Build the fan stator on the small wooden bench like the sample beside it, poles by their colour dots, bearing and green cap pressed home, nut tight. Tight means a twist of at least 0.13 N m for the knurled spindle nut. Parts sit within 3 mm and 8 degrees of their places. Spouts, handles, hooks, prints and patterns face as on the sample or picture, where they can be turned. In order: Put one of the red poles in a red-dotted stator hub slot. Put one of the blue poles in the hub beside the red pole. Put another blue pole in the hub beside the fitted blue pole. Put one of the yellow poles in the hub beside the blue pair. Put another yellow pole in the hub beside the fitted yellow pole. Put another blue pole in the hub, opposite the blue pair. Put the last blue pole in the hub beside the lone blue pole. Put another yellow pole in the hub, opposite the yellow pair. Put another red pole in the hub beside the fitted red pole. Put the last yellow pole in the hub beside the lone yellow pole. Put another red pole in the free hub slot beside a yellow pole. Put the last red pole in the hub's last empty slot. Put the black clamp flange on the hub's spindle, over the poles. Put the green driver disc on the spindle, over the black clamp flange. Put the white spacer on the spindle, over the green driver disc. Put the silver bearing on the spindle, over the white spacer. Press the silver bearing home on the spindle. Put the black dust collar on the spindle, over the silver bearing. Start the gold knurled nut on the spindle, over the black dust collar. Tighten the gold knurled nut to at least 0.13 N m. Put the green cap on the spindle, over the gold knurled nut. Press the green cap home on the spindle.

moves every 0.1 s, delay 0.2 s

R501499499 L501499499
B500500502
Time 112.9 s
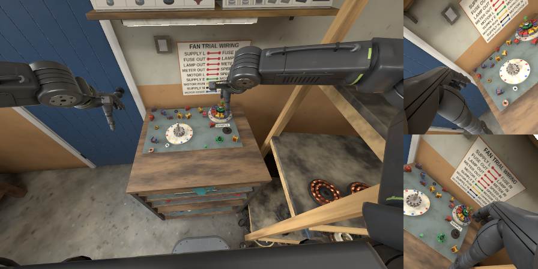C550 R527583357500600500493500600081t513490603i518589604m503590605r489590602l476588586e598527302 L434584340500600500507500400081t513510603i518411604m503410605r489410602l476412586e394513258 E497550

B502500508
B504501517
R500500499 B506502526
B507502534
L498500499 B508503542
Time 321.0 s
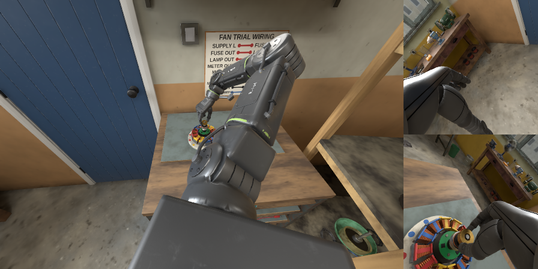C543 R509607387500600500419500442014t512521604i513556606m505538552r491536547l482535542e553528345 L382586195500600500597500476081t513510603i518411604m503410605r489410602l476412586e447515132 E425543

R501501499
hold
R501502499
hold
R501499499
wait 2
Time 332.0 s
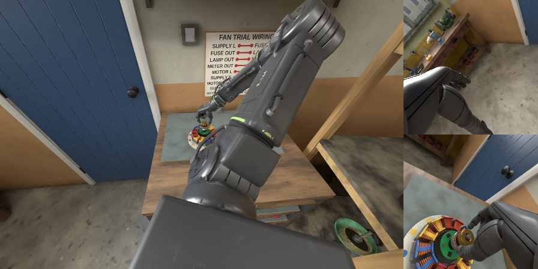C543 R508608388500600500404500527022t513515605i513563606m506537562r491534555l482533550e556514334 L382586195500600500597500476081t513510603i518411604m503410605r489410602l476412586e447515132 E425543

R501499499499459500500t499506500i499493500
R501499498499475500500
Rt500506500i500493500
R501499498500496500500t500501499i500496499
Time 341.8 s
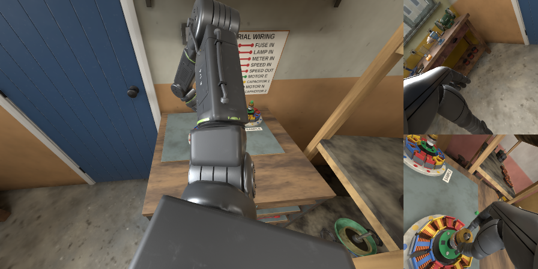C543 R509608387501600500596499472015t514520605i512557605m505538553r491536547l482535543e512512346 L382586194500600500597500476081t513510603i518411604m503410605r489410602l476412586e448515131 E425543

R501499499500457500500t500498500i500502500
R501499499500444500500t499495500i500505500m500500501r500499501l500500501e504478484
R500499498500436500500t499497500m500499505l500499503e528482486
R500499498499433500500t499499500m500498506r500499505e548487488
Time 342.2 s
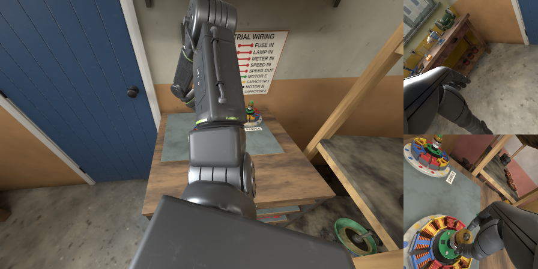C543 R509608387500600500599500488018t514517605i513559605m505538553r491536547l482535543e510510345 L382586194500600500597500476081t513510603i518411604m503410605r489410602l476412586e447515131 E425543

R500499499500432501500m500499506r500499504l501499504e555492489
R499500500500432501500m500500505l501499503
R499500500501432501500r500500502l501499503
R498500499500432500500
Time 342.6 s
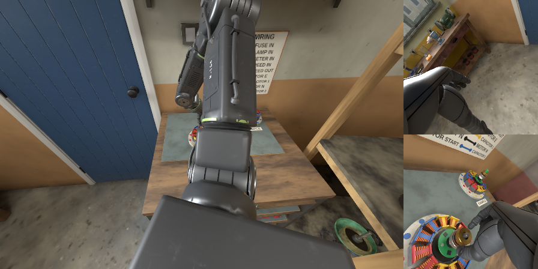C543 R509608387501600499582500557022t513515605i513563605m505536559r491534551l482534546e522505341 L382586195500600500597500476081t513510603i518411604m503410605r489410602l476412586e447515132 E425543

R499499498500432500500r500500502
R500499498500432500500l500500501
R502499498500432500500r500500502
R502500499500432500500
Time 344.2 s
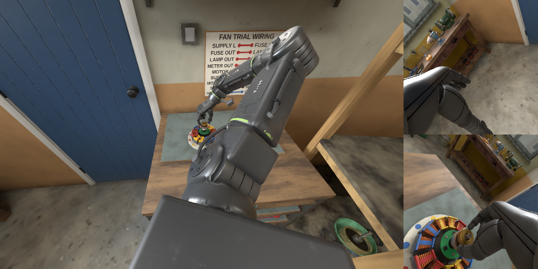C543 R509608387500600500406500465018t513518605i513561605m505536562r492534555l482533550e555525341 L382586195500600500597500476081t513510603i518411604m503410605r489410602l476412586e447515131 E425543

R500499498500499500500t500503499i500498500
Rt500508498i501494499m500500499r500500499l500500499
Rt501513497i502490497m500500497r500500498l501500498
Rt501513497
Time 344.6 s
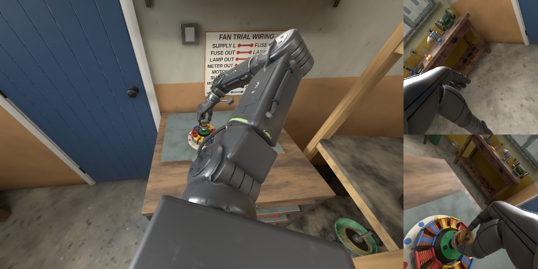C543 R509608387500600500409500459015t513520605i512557606m505536562r492534555l482533550e555526342 L382586195500600500597500476081t513510603i518411604m503410605r489410602l476412586e447515132 E425543

R501499499500507500500t501514497i501490497m500500497r500500498l501500498
R501499499500519500500m500500497r500500498l501500498
R501499499500535500500r500500498
R501499498501550500500m500500497r500500498l500500498
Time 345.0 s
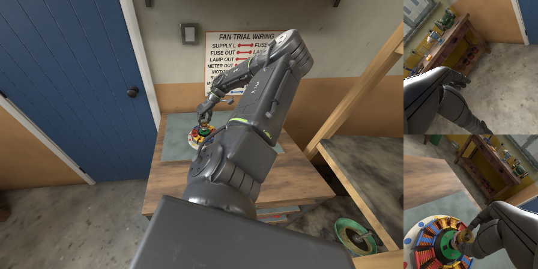C543 R508608387500600500408500460013t513521605i513556605m505536559r492534553l483533548e555526342 L382586195500600500597500476081t513510603i518411604m503410605r489410602l476412586e447515132 E425543

R501499498501561500500
R501498498501566501500m500500497r500500498l500500498
R501498499500568501500
R501499499500568501500m500501498r500501498l500501499
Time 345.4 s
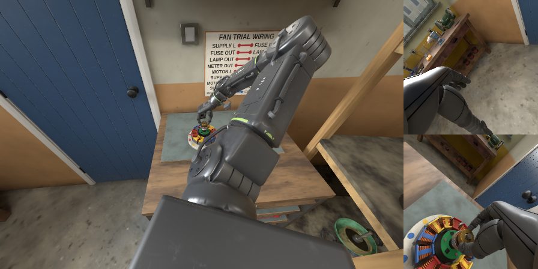C543 R508608387501600500400501506013t513521605i513556605m505536556r492534551l483533546e557519337 L382586195500600500597500476081t513510603i518411604m503410605r489410602l476412586e447515132 E425543

R501499499500568500500
R501499499501568500500
R502499498501568499500e452475507
R502499498500569499500t503513497r500501499l500501499
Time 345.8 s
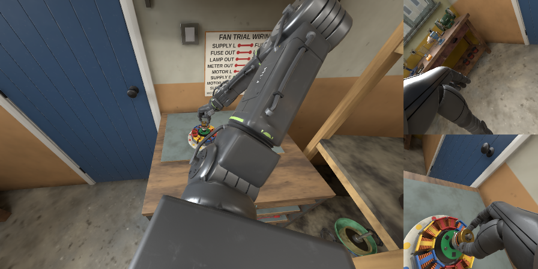C543 R508608388499600500432500573013t512521605i513556605m505537553r492535548l482533544e553509332 L382586195500600500597500476081t513510603i518411604m503410605r489410602l476412586e447515132 E425543

R502499498500569499500
R502499498501568499500e457498516
R502499498501568499500
R502499498500568500500
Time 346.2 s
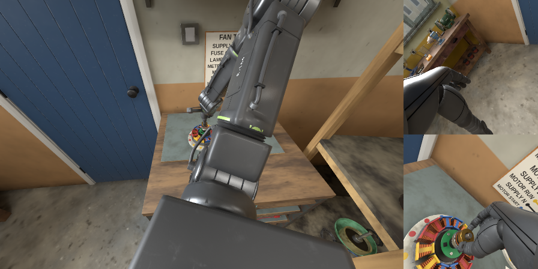C543 R508608388500600500502500600013t513522605i513557605m505537553r492536548l482534543e537502334 L382586195500600500597500476081t513510603i518411604m503410605r489410602l476412586e447515132 E425543

R502499497499568500500
R501499497499568500500e480521522
R501499497499568500500e475520520
R502499497499568500500t499512497i501489497r499501499e462514515
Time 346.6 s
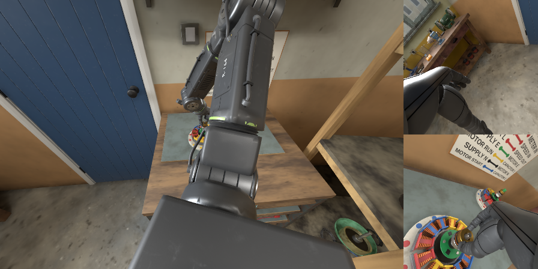C543 R509608388500600501571500571013t514522605i513557605m505537553r492536548l482535543e528505340 L382586195500600500597500476081t513510603i518411604m503410605r489410602l476412586e447515132 E425543

R502498496499563500500e454510510
R501498497500555500500e457509507
R500498497500541500500t500507499i501495499e469508505
R500499497500525500500t500501500i500501500r501500500
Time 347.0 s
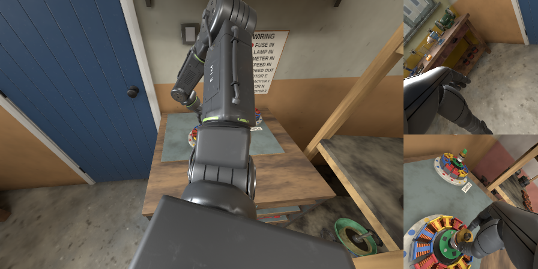C543 R509608387500600500600500503013t514521605i513556605m505537553r491536547l482535543e518510345 L382586194500600500597500476081t513510603i518411604m503410605r489410602l476412586e447515131 E425543

R501499498500505500500t500499500i500501500
R501499498500485500500t500499500i500502500
R501499499500465500500t499499500i500502500
R501499499500447500500t499498500i500503500
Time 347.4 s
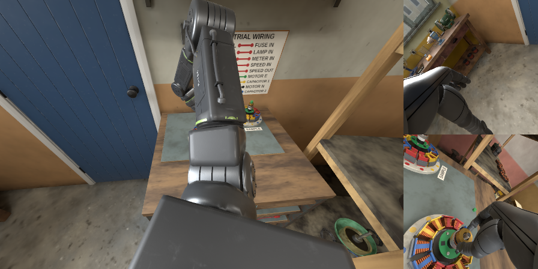C543 R509608387500600499595500468015t515519605i513557605m505537553r492536547l482535543e510512346 L382586194500600500597500476081t513510603i518411604m503410605r489410602l476412586e447515131 E425543

R501499499500436500500t498495499i500504500m500499503r499500502l500500502e522479485
R501499498500431501500t498496499m500500505r500498505l500499503e542483487
R500499499500429501500t499498499i500502500m500500505r500499503l501498503e556489488
R500500499500429501500t499500500m500500505r500499504l500499504e559494487
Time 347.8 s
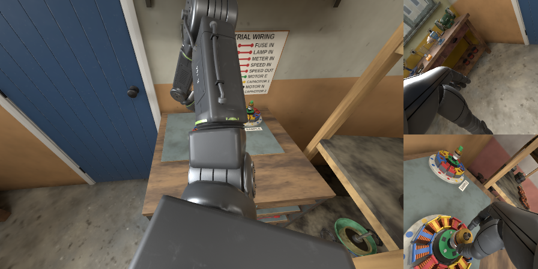C543 R509608387501600500599499516020t514517605i513561605m505537554r492536548l482535543e511507342 L382586194500600500597500476081t513510603i518411604m503410605r489410602l476412586e447515131 E425543

R498500499500428501500t499501500m500500504r500499504e554495484
R498500499500428500500m500500503l500500503
R499500498500428500500
R500500498500429500500m500500501r500500501
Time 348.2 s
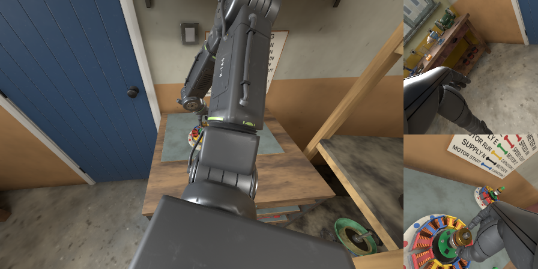C543 R509608388500600500558500581022t513515605i513562605m505537560r492534553l482533548e529504339 L382586195500600500597500476081t513510603i518411604m503410605r489410602l476412586e447515132 E425543

R501499498500429500500
R502500498500429500500
R503500499500429500500
R503500500500429500500
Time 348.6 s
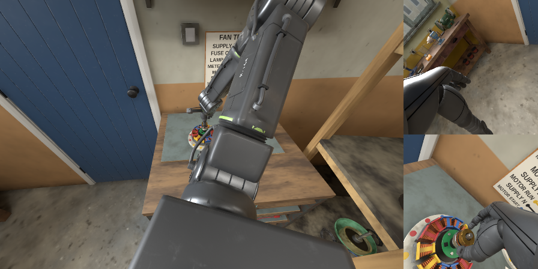C543 R508608387500600500482500598022t513515605i513563605m505537562r492534555l482533550e544504333 L382586195500600500597500476081t513510603i518411604m503410605r489410602l476412586e447515132 E425543

R503500500500429500500
R503499500500429500500
R502499500500429500500e507536522
R502499499500429500500
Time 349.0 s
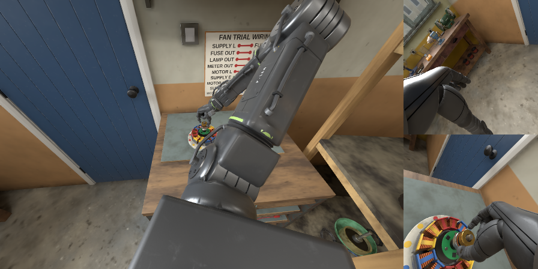C543 R508608387500600500417500555022t513515605i513563605m505537562r492534555l482533550e555511333 L382586195500600500597500476081t513510603i518411604m503410605r489410602l476412586e447515132 E425543

R502500499499434500500
R502499499499442500500
R501499500499457500500t500506500i500495500
R500499499499474500500t500510500
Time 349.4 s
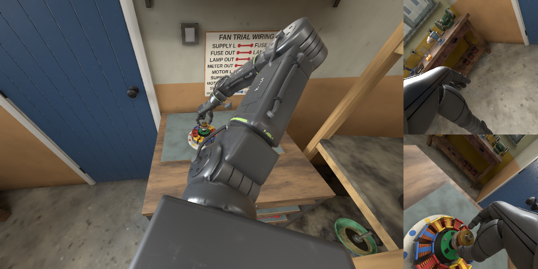C543 R508609387500600501402500480022t513515605i513563605m505537562r492534555l482533550e556523340 L382586195500600500597500476081t513510603i518411604m503410605r489410602l476412586e447515132 E425543

R501499499500494500500t500505500i500495500
R501499498500515500500t500499500i500495500
R501499498500535500500i500495500
R500499498500552500500t500506499i500496499
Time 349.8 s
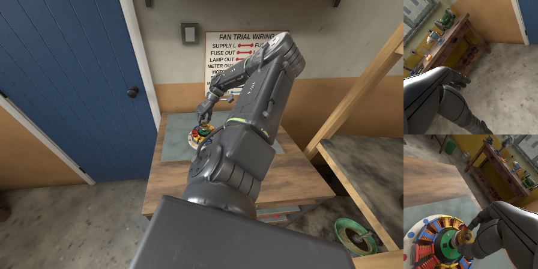C543 R509609387500600500416500445015t513520605i513558605m505537562r492534555l482533550e552528345 L382586194500600500597500476081t513510603i518411604m503410605r489410602l476412586e447515131 E425543

R501499499500562500500t501513498i500493498m500500497r500500498l500500498
R501498499500568500500t502515497i501492498l501500498
R501498499500570500500t502513497i501492498r500500497
R501498499501570500500t501514497i501490498m500500497l501500498
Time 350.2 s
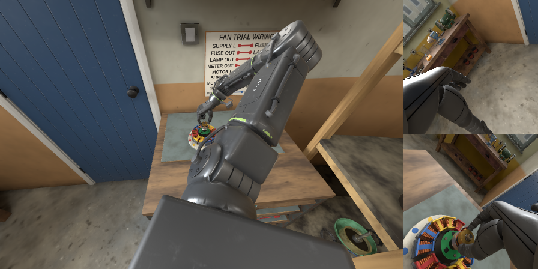C543 R508609387500600500401500489014t512520605i513556605m505537561r492534555l482533549e556521339 L382586195500600500597500476081t513510603i518411604m503410605r489410602l476412586e447515132 E425543

R501499499501570500500i501490497r500500498
R502498499501570500500t502513497m500500497r500500498l500500498
R502499499501570500500e464476502
R503498499501570499500m500500498r500500498l500500498
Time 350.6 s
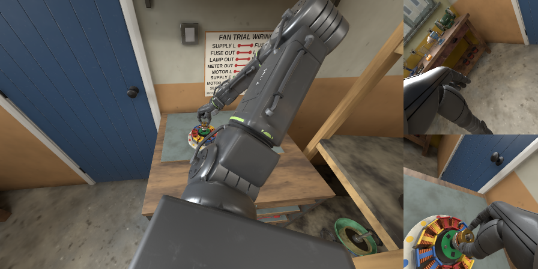C543 R508609387500600499422500562013t512521605i513556606m505537558r492534552l483533547e554511332 L382586195500600500597500476081t513510603i518411604m503410605r489410602l476412586e447515132 E425543

R502498499501570499500
R502498498501570499500t502511497m500500498r500500498l500501498
R503499498501565499500
R503499497500557499500
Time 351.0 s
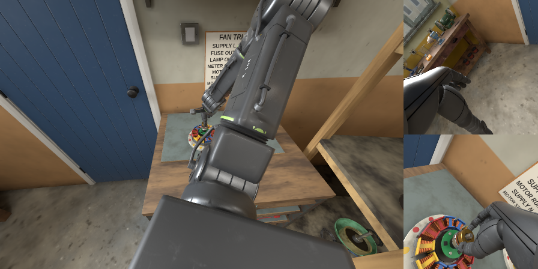C543 R508608388500600500489500599013t513522605i513557605m506537555r492534550l482533545e542503333 L382586195500600500597500476081t513510603i518411604m503410605r489410602l476412586e447515132 E425543

R502499497500542500500t501511497m500501499r499501499l500501499
R502498496499525500500t501510498i501490498m500501499
Rt501506499i500493499l500501500
Rt502507498i500492498m500500501r500501500l500500501
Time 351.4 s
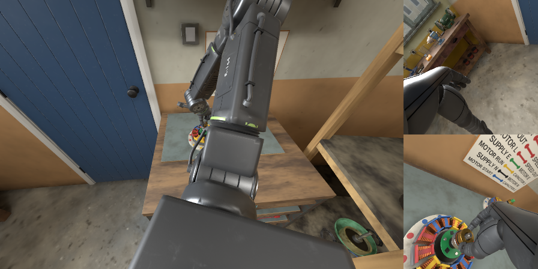C543 R509609387500600500553500585013t512522605i513557605m506537554r492534548l482534543e530504338 L382586194500600500597500476081t513510603i518411604m503410605r489410602l476412586e447515131 E425543

R501498497500500500500t502508498i501490497
R501499498t502509498i501489497r500501500
Rt502510498i501488497m500500499
R501498498500500500500t503514496i502483495
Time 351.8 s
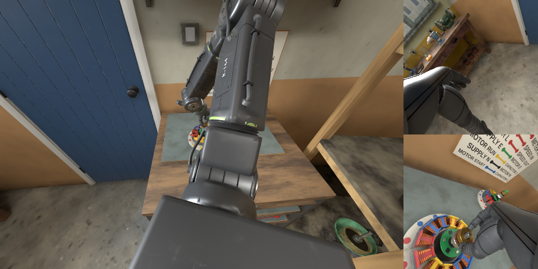C543 R509608387500600500561500579013t512522604i513558606m505538554r492535548l482535544e529504339 L382586194500600500597500476081t513510603i518411604m503410605r489410602l476412586e447515131 E425543

R501498498500504500500t504527489i504472488m500500501r500500501
R501498498500509500500t506539479i507461477m500500501
R501498498500514500500t506539479i507460476r500500499
R501498498500517500500m500500499l500500499
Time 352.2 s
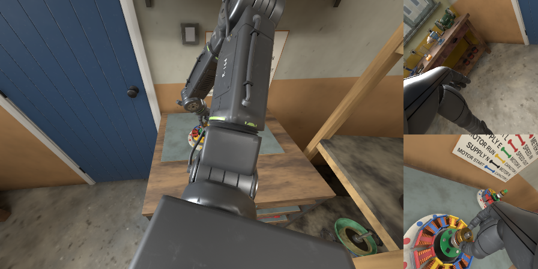C543 R509609387500600500563500578011t512523604i514557605m505538554r492535548l482535544e529504339 L382586194500600500597500476081t513510603i518411604m503410605r489410602l476412586e447515131 E425543

R501498498500518500500r500501499e492504505
R502498498500518500500t509538479
R502498498500518500500
R502498498500518500500
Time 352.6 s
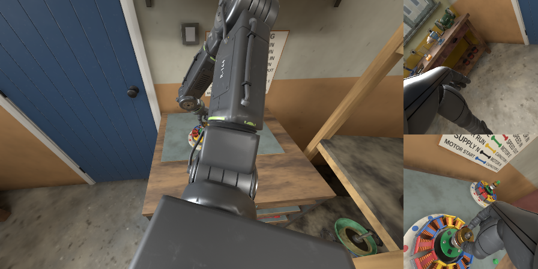C543 R509609387501600500576500565010t510524604i514557605m505538553r492536547l481535543e527506340 L382586194500600500597500476081t513510603i518411604m503410605r489410602l476412586e447515131 E425543

R502498498500519500500
R502498497500519500500
R502498497500519500500t511539478
R502498497500519500500
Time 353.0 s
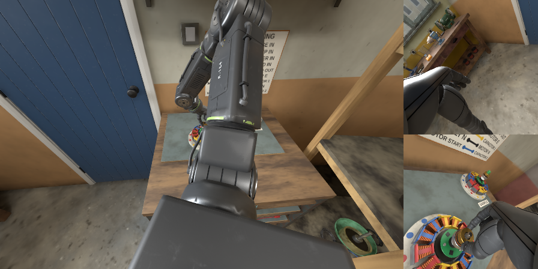C543 R509609387501600500587500549010t509524604i514557605m505538553r492536547l481535543e526508342 L382586194500600500597500476081t513510603i518411604m503410605r489410602l476412586e448515131 E425543

R502498497500519500500
R502498497500519500500e490504504
R502498497500519500500t514539478i506461477e485501503
R502498497500518500500
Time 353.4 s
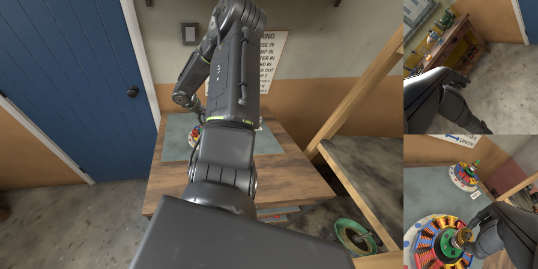C543 R509609387501600500596500529010t507524604i515556605m505538553r492536547l481535543e525510344 L382586194500600500597500476081t513510603i518411604m503410605r489410602l476412586e448515131 E425543

R502498497501515500500e489502503
R502498496500512500500t518539477
R502498496500509500500e492500501
R502498496500508501500e492500500
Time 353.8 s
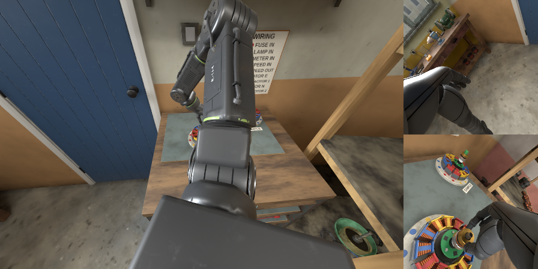C544 R509609387501600500599499512009t504525603i516556605m505538553r492536547l481535543e521511345 L382586194500600500597500476081t513510603i518411604m503410605r489410602l476412586e448515130 E425543

R500498500501497500500e501501501
Re504502501
Rt517538477i507462478
hold
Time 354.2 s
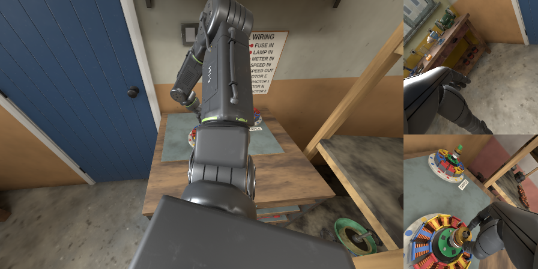C543 R509609387501600500600499507009t508525603i514556605m505538553r492536547l481535543e518511346 L382586195500600500597500476081t513510603i518411604m503410605r489410602l476412586e447515132 E425543

R501498502
R501500500
hold
hold
hold
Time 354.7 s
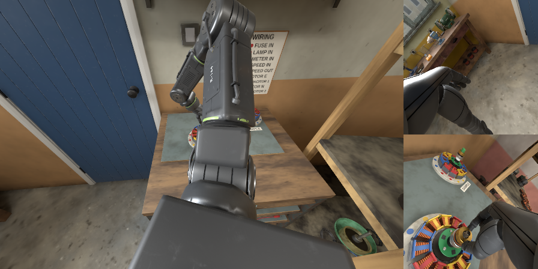C543 R509609387501600500599499511009t509525604i513556605m505538553r492536547l481535543e519511346 L382586195500600500597500476081t513510603i518411604m503410605r489410602l476412586e447515132 E425543

R501500500500500500500
Rt517539477i509463479
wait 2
R501499502i509465480
hold
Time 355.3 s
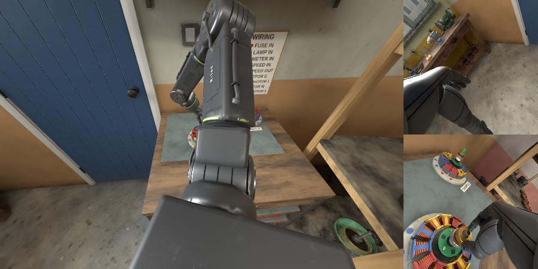C543 R509609386501600499599499511008t512526604i513555604m506538553r492536547l481535543e520511346 L382586195500600500597500476081t513510603i518411604m503410605r489410602l476412586e447515132 E425543

Rt511536478
hold
R501499506t506520492i503481493
R501499507501502501500t498500500i500501500e496499500
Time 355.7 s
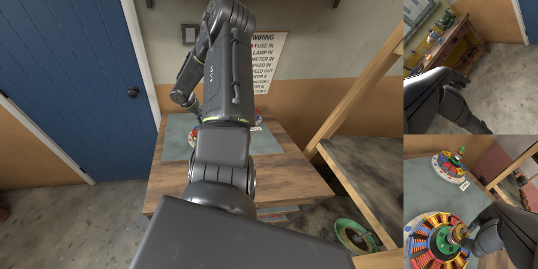C543 R509609386501600499599499511006t515527604i513554604m506538553r492536547l481535543e520511347 L382586195500600500597500476081t513510603i518411604m503410605r489410602l476412586e447515132 E425543

R503498506t493493502i497517506e494498499
Rt494489502i497519506m500500501r500499501l500500501
Rt497491501i497519505
Ri498519505
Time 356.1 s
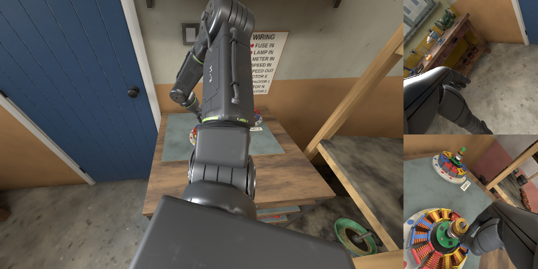C543 R508609387501600500600499509000t518529603i515540600m506538553r492536547l481535543e519511346 L382586195500600500597500476081t513510603i518411604m503410605r489410602l476412586e448515132 E425543

Rt498490500i497530504m500498503r500500503l501498502
Ri498533503m500499503l500499502
Ri498534502m500498504r500499502l501498503
Rt499498500i500532500m500500505r500500502l501500504
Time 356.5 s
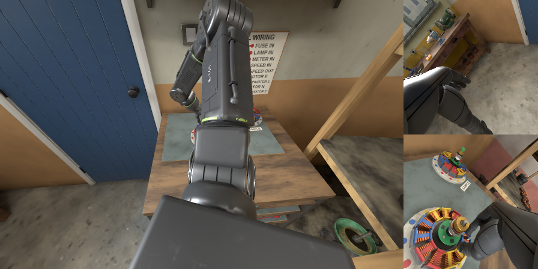C543 R508608387500600500600500509011t515519604i514548602m506537555r492535549l481534544e519510346 L383586195500600500597500476081t513510603i518411604m503410605r489410602l476412586e448515132 E425543

R502501501i500501500m500501505
Ri500487501r500500502
R500499499i500484501l500500501
R500499499r500500502l500500501
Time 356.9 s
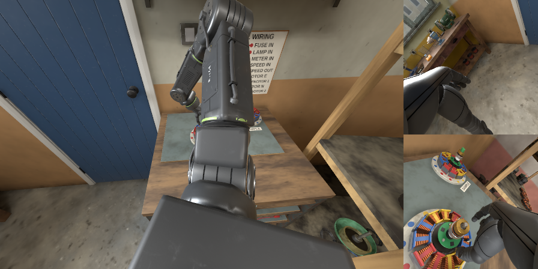C543 R508609388500600500600500509033t513513604i513581604m506536561r492535552l482533548e518511345 L382586194500600500597500476081t513510603i518411604m503410605r489410602l476412586e447515131 E425543

R500500500
Rr500500501
Rr500499501
hold
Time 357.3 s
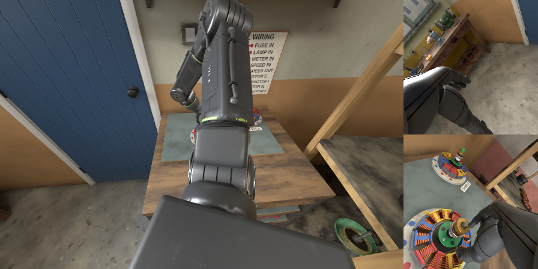C543 R509609388500600500600500509025t513513604i513566605m506537562r492535554l482533550e518511346 L382586195500600500597500476081t513510603i518411604m503410605r489410602l476412586e447515132 E425543

hold
R504499503t500498500i500501500
R508499507i500501501
R510499510
R509499509500498500500
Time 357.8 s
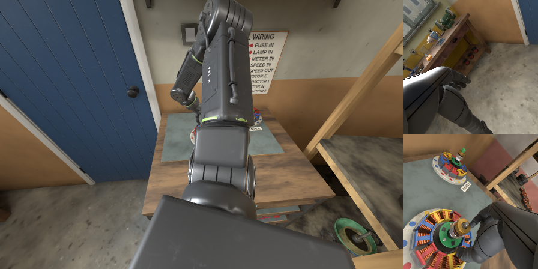C543 R509609388500600500600500509026t513513604i512566605m506537562r492534555l482533550e518511346 L382586195500600500597500476081t513510603i518411604m503410605r489410602l476412586e447515132 E425543

R506500506500489500500
R503500502500478500500
R501499500500463500500
R501498499500452500500
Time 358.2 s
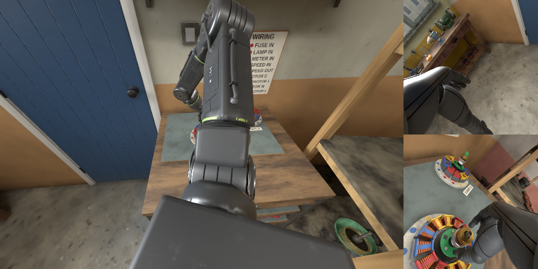C543 R511609391500600500599500515027t513512604i512567606m506537562r492534555l482533550e519512346 L382586194500600500597500476081t513510603i518411604m503410605r489410602l476412586e447515131 E425543

R501499499500445500500
R501499498500444500500e523485484
R500499498500450500500
R500499498500458501500t500503500i500497499
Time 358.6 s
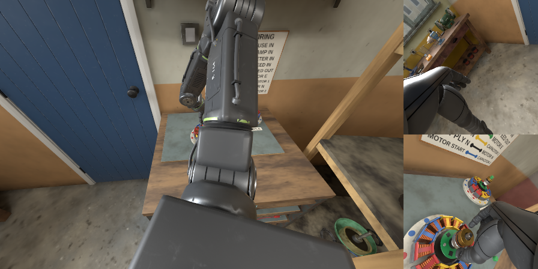C543 R511609392501600501578499562027t513512604i512567606m506537562r492534555l482533550e522506342 L382586195500600500597500476081t513510603i518411604m503410605r489410602l476412586e447515132 E425543

R500500498500472501500t500509500i500491499
R500500499500484500500t500512501i500487500
R501500499500493500500t500508500i500492500
Rt500502499i501497499
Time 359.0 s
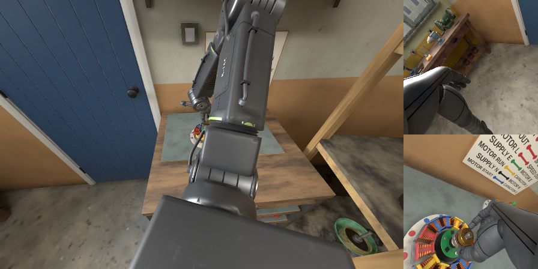C543 R511609391500600500544500590019t513517604i512561605m506537562r492534555l482533550e529503338 L382586195500600500597500476081t513510603i518411604m503410605r489410602l476412586e447515132 E425543

R501499499t501505498i502493497m500500497r500500497l500500498
Rt501506498i502491497
Rt500508498i501489498l501500498
Ri501490498m500500497r500500498l501500498
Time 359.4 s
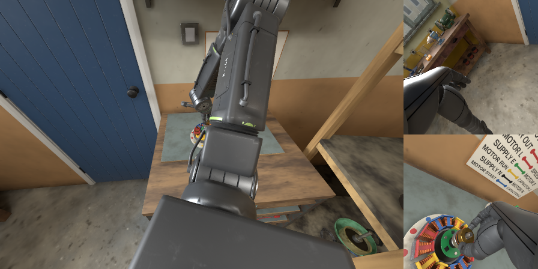C543 R511609391500600500540500592013t513522604i513558605m506537560r492534554l482533549e530503338 L382586195500600500597500476081t513510603i518411604m503410605r489410602l476412586e447515132 E425543

R500499499500501500500t501517495i503481494r500500498
R500499499500503500500t503530487i505469486m500500497r500500498l500500498
R500499499500506500500t504535483i506464481m500500497r500500498l500500498
R500499499500509500500t504536482i506464480r500500498
R500499499500511500500i506464480m500500498r500501498l500501498
